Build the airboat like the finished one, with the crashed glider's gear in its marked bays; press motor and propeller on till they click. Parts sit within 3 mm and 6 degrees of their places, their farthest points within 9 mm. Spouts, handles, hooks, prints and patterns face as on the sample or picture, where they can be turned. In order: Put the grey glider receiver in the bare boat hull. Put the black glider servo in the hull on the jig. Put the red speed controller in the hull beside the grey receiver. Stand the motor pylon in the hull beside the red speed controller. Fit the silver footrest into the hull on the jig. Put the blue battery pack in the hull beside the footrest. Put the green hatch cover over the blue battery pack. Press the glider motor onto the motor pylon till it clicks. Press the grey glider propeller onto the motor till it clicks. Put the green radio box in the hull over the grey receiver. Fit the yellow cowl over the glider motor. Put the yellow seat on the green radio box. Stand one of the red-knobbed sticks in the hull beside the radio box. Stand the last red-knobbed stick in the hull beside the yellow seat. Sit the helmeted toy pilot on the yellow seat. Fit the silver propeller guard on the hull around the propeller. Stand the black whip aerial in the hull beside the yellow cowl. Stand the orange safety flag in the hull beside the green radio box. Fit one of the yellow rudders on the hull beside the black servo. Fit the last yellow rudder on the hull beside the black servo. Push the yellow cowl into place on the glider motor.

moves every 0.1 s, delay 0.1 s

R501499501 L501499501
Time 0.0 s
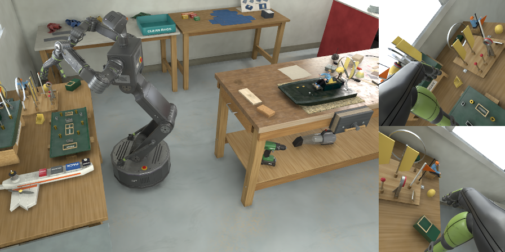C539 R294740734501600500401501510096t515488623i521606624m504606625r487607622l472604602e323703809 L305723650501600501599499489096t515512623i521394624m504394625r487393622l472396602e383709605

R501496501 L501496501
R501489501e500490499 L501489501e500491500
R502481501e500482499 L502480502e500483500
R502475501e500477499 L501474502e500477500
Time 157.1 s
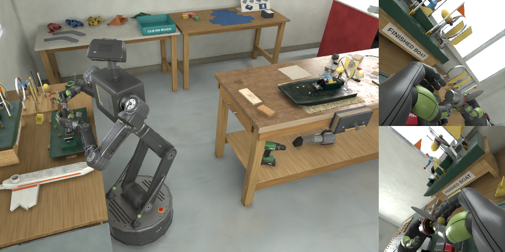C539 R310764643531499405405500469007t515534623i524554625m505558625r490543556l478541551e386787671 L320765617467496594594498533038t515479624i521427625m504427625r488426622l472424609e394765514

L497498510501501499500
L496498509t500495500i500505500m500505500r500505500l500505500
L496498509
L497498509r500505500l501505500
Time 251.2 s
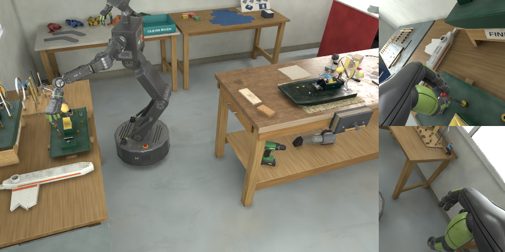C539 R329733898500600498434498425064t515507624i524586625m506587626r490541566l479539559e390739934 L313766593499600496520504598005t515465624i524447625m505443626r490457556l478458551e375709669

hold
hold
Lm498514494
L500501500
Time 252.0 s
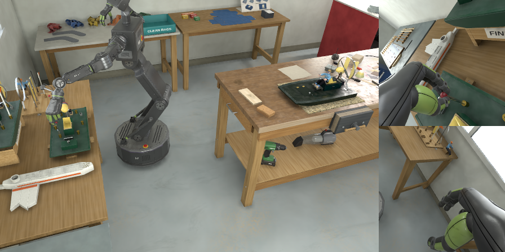C539 R329733898500600498434498425064t515507624i524586625m506587626r490541566l479539559e390739934 L313766593500600495520504598005t514464624i524447625m507442626r490457556l478458551e375709669

L498506502499500498500
L499506502499500499500
L499506501
L500506501
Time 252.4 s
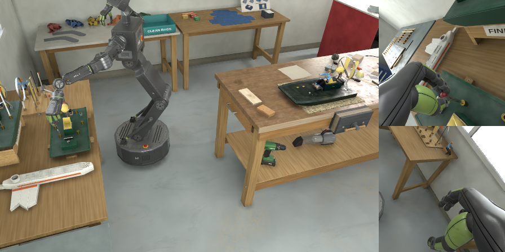C539 R329733898500600498434498425064t515507624i524586625m506587626r490541566l479539559e390739934 L313768594502600494520505598005t515464624i524447624m507442626r490457556l478458551e375709669

L500507501
hold
L499505501
L499505500
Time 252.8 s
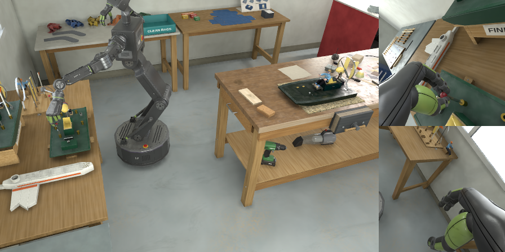C539 R329733898500600498434498425064t515507624i524586625m506587626r490541566l479539559e390739934 L313769594502600494520506598005t514464624i524447624m507442626r490457556l478458551e375709669

hold
L500500499500500500500t502479492i498505498
hold
hold
hold
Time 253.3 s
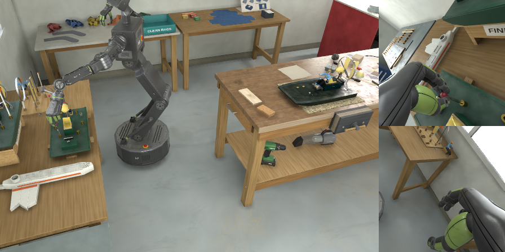C539 R329733898500600498434498425064t515507624i524586625m506587626r490541566l479539559e390739934 L313769593501600494520506598005t515465624i524447625m507443626r490457556l478458551e375709669

hold
L500499500
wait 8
Lt501489497i499503499m499509496
Lt500501500i500501500m500501500
Lt500502500i500498500m500498500
Lt500504500i500496500m500496500
Lt500507499i501489500m500491499r500501502l500501501
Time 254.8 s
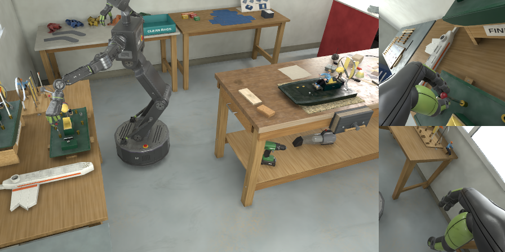C539 R329733898500600498434498425064t515507624i524586625m506587626r490541566l479539559e390739934 L313769593502600494520506598009t515467625i524446625m506441627r490457556l478458551e374709669

Lt500507499i500488500r500504504l501502505
Lt500503500i500492500m500496499r500501505l500501504
Lr500501503l501502504
Lr499499504l500501504
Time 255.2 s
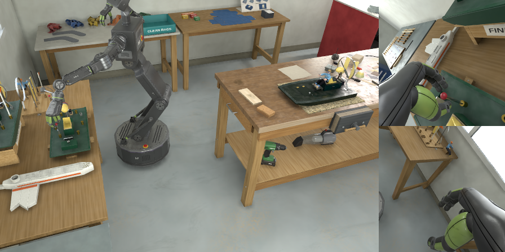C539 R328733897500600498434498425064t515507624i524586625m506587626r490541566l479539559e390739934 L313769593502600494520506598025t514473624i524434625m506433625r490459560l478460555e374709669

Ll501501504
Lr500499503l500499503
Lr500500502l500500502
L500497501l500500501
L500495501r500501501
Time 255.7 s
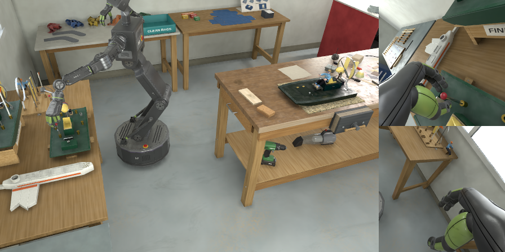C539 R328733897500600498434498425064t515507624i524586625m506587626r490541566l479539559e390739934 L313769593502600494520506598024t515473624i524434625m506434625r490458564l478461559e374709669

L500492501t500494500i500509501m500505500r500501501
L501488501r500501501
L501489501i500505500m500505500
Lt500495500i500503499m500505500
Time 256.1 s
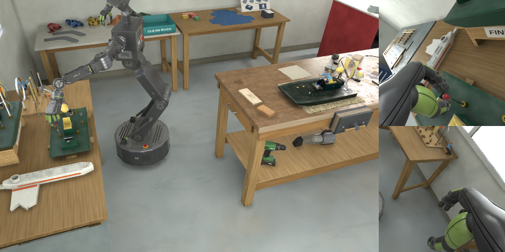C539 R328733897500600498434498425064t515507624i524586625m506587626r490541566l479539559e390739934 L312766593502600494520506598015t515469625i524440626m506437625r490460566l478461560e375709669

Lt500499500m500501500
Lt501491497i499506498m500503498r500500499l501500499
L500499501t500499500i499500500m500501500r500500501l501500500
L500500501t501489496i499504498m500506498r500500499l500500499
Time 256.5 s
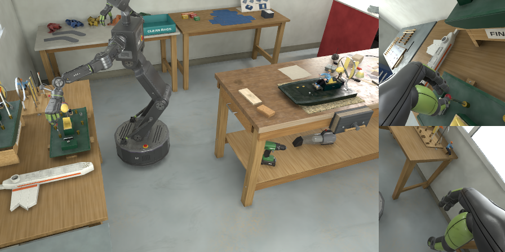C539 R328733897500600498434498425064t515507624i524586625m506587626r490541566l479539559e390739934 L313765593502600494520506598007t515464624i524444625m506441625r490460566l478461560e375709670

Lt502480492i498508497m499510496r500500497l500500498
L500499501t504473487i498513495m499513494l501500497
Lt502483492i498509496m499507496r500500497l501499497
Lt500508503i500497501m501496502r500500503l500500502
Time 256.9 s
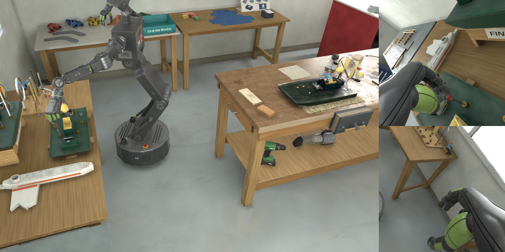C539 R328733897500600498434498425064t515507624i524586625m506587626r490541566l479539559e390739934 L313766593502600494520506598000t515453621i523447624m506448622r490460563l479461557e375709670

Lt499511504i501496502m501495503r500500502l500500503
L499494502t499521503i501486502m501484503r500500502l500500502
L497486503t500522502r500500501l500500501
L489482509500503500500t500513500m500491500
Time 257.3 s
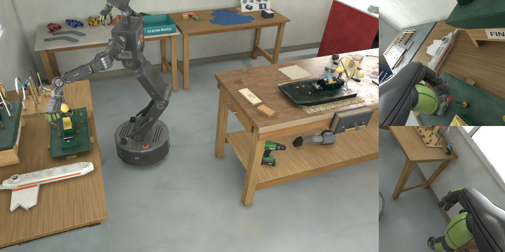C539 R329733898500600498434498425064t515507624i524586625m506587626r490541566l479539559e390739934 L312765593502600494520506598007t515463624i524441626m506441625r490460565l479461559e375709670

L476485521501508500500t500503500i500497499r500500501
L466490533501512500500
L463495541501515500500
L464498546501516500500
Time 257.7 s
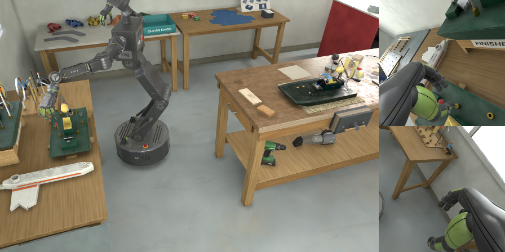C539 R329733897500600498434498425064t515507624i524586625m506587626r490541566l479539559e390739934 L303759601501600495530505595028t515475624i524432625m506432625r490460566l478461560e374709670

L466499549501517500500
L470500551502518500500
L473500552502518501500
L475501553502519501500
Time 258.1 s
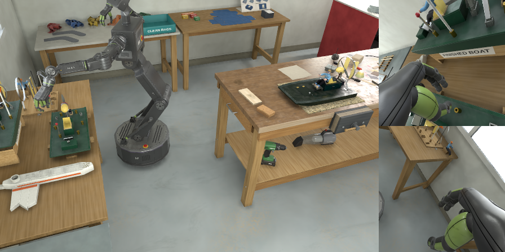C539 R328733898500600498434498425064t515507624i524586625m506587626r490541566l479539559e390739934 L289759621500600496553503585027t515474624i524432625m506432625r490460566l478461560e374709670

L477501555502519500500
L480501556502519500500
L482502557502518500500
L484502557502518500500
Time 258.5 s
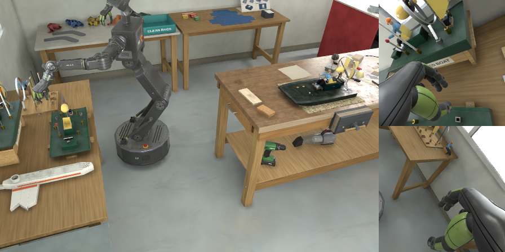C539 R328733898500600498434498425064t515507624i524586625m506587626r490541566l479539559e390739934 L279760645499600498574502567027t515474624i524432625m506432625r490460566l478461560e374709670

L485503557501518500500
L487505554501517500500
L488508550502515500500
L491511539502512500500
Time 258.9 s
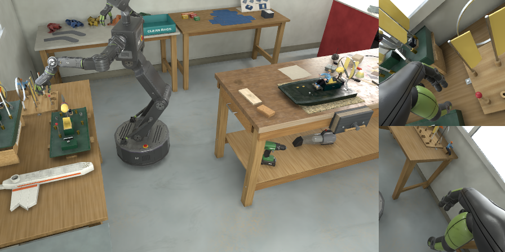C539 R328733898500600498434498425064t515507624i524586625m506587626r490541566l479539559e390739934 L272762669499600499589501546027t515474624i524432625m506432625r490460566l478461560e371712670

L494514524501509500500
L497512511500506500500
hold
L501500501
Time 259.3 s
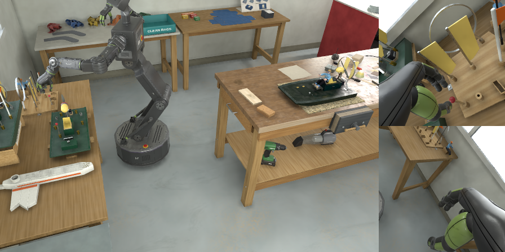C539 R328733898500600498434498425064t515507624i524586625m506587626r490541566l479539559e390739934 L269767680500600501595500532027t515474624i524432625m506432625r490460566l478461560e367716670

hold
hold
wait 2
L501499499
hold
